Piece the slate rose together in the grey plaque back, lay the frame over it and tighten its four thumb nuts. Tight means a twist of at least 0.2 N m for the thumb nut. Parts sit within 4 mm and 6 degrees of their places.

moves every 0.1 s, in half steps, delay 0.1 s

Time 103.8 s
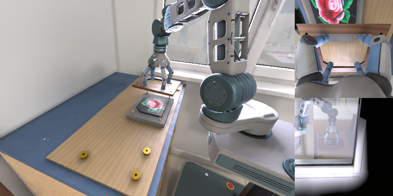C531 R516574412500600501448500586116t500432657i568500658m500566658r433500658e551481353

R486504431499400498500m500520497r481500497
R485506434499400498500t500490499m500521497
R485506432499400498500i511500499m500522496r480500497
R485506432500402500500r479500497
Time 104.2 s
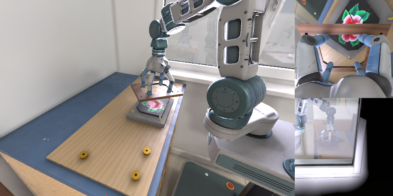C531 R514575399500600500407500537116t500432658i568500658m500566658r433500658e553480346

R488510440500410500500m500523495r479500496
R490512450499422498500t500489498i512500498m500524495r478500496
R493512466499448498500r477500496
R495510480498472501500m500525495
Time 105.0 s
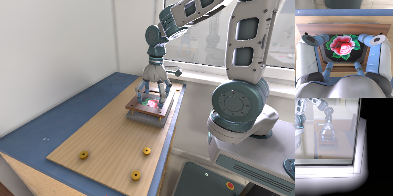C531 R511579384500600500409500459116t500432657i568500658m500566658r433500658e555479339

Rt500487498r474500494
Ri515500497m500529493r473500494
R502500499t500486498m500530493r472500493
R504502498m500531493
R502506499i516500497r471500493
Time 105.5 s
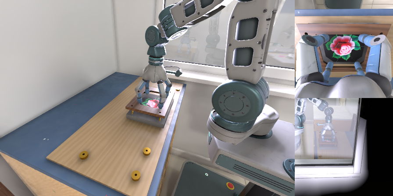C531 R511579384500600500409500459116t500432658i568500657m500566658r433500658e555479339

R500508500m500532492r470500493
R500508500t500485498m500533492
R500508500i517500498m500534492r469500493
R501508502
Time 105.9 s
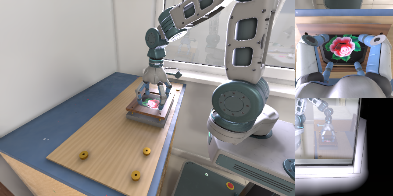C531 R511581384500600500409500459116t500431658i568500657m500566658r433500658e554479339

R500508500i518500497m500535491r468500492
R502508499t500484497m500536491r467500492
R502510499
R500510500m500537490r466500491
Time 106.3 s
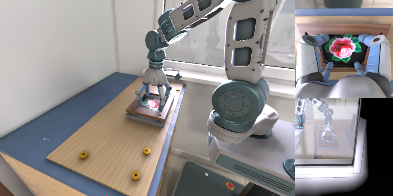C531 R511583384500600500409500459116t500431658i568500658m500566658r433500658e554479340

R500508500t500483497i519500496m500538490
Rr465500491
Ri520500496m500539489r464500491
Rt500482497m500540489
Rm500540488r463500490
Ri521500496m500541488
Rt500481496m500542487r462500489
Ri521500495r461500489
R500494500i522500495m500543487
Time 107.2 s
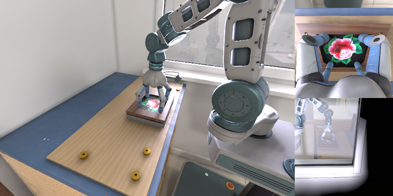C531 R511584384500600500409500459116t500431658i568500658m500566658r433500658e553479341

R500488500m500544486r460500488
R500486500t500480496
R501484502i523500495r459500488
R501482502m500545486
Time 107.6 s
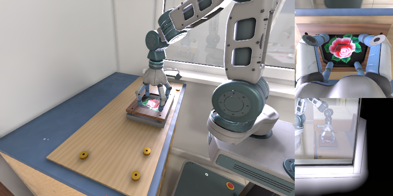C531 R511581384500600500409500459116t500431658i568500658m500566658r433500658e554479340

R502482504m500545485r458500487
R502480510t500479496i524500495m500546485r457500487
R506478532
R514476564t500479495m500547484r457500486
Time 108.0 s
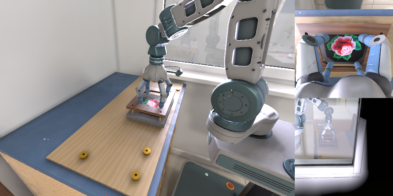C531 R512577387500600500409500459116t500431658i568500658m500566658r433500658e555479340

R521480594t500478495i525500495r456500486
R526484616
R530490625i525500494m500548483
R530498629i526500494r455500485
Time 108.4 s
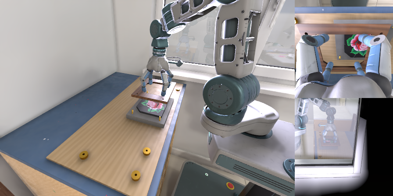C531 R516574406500600500409500459116t500431658i568500658m500566658r433500658e552479349

R529504627t500477495e481524590
R529510627r454500485
R528518610i527500494
R520530588r454500484
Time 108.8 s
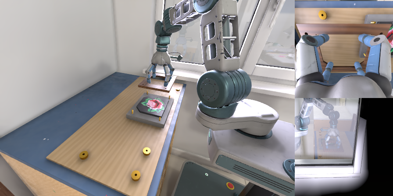C531 R523576436501600499409500459116t500431658i568500658m500566658r433500658e548485374

R511542554t500476495r453500484
R504550523
R502548504t500476494i528500493r453500483
R501536497t500475494r452500483
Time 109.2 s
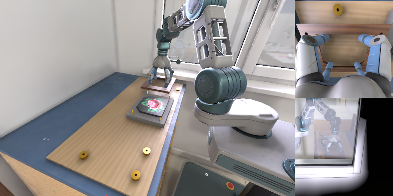C531 R524585443500600499409500459116t500431658i568500658m500566658r433500658e547488382

R499522498i529500493
R499514498
R500510500
R500510500t500474494
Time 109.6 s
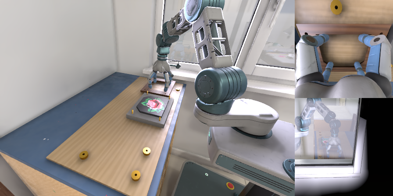C531 R524590443500600500409500459116t500431657i568500658m500566658r433500658e546490384

R500508500i530500493
R499506498
R500504500
Rt500473494i531500492
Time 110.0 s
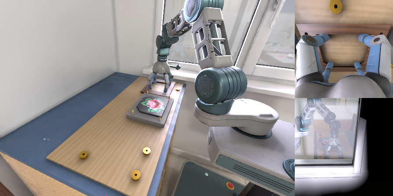C531 R524591443500600500409500459116t500431658i568500658m500566658r433500658e546490384

R500502500
Rt500473493
Ri532500492
Rt500497499i504500499m500509498r491500498
Rt500503500i498500500m500499500r501500500
Rt500505500i496500500m500496500r504500500
Rt500506500i495500500m500495500r505500500
R500494500t500505500i495500500r505500500
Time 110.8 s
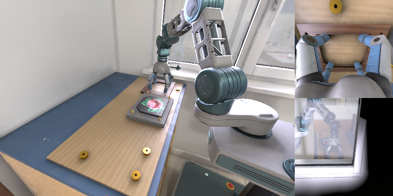C531 R524592443500600500409500459110t500435657i566500658m500564658r435500657e546490384

R500482500t500504500i495500500m500497500
R498462496503502501500t500511499i484500499m500484499r516500499
R498442490507502501500t500501500i498500500m500499500r501500500
R497428469521500508500
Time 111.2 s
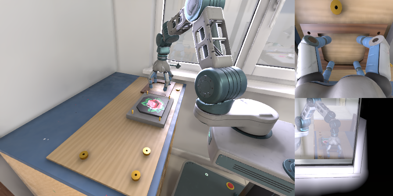C531 R524586442500600502408500460092t500444657i556500657m500555657r445500657e547487380

R493426437541498519500
R490430406555498524500
R485438386556500523500
R484456378536500517500
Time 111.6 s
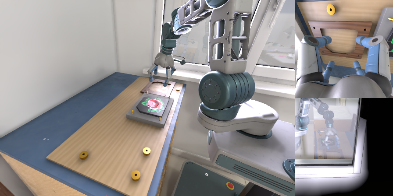C531 R522571428486594532409501459101t500440657i560500657m500560657r440500657e558478343

R484476373505500506500
R481500377479500497500
R478524380463500486500
R479544386455500479500
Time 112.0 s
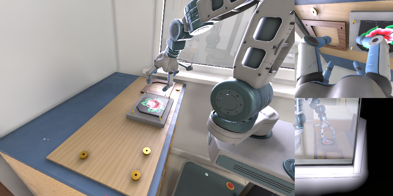C531 R519567405482591537409498459101t500440657i560500657m500560657r440500657e566477326

R480558397451498474500
R484556417456498476500
R490542445470500483500
R495524469482500490500
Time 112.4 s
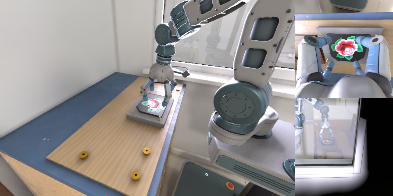C531 R515578381498600505409501459101t500440657i560500657m500560657r440500657e560478333

R498510490
hold
R500500500
hold
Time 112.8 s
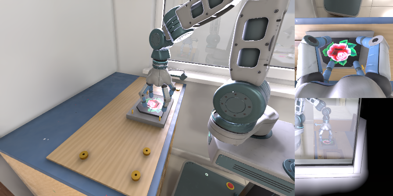C531 R515580379501600500409501459101t500440657i560500657m500560657r440500657e558478335

R500502500
R500506500499500503500
R501508497
R503510497
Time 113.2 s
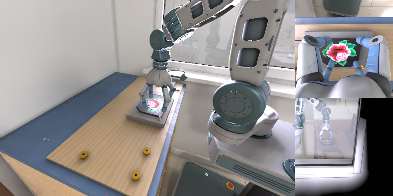C531 R515581378500600500409500459101t500440657i560500657m500560657r440500657e558478335

R502510495
R501512493
R501508493
R501504493
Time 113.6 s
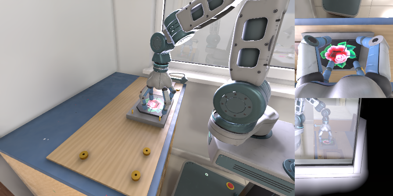C531 R515584377500600500409500459101t500440657i560500657m500560657r440500657e558478335

R502502495
R502500495
R500500496
hold
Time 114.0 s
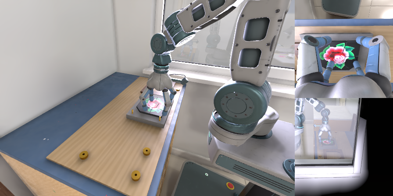C531 R515584376500600500409500459101t500440657i560500657m500560657r440500657e558478334

R500496500
R500488500
R500480500
R500476500
